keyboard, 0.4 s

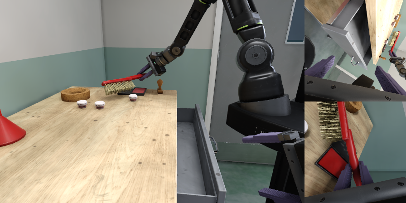R -60 210 1065, -69 60 41, -44 -79 42, 21. L 243 277 381, -31 48 82, -26 -87 41, 110. Camera 1202, 0 32 95, 100 -1 0

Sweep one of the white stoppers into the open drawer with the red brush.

R> d9 f28 s16 q2 x21
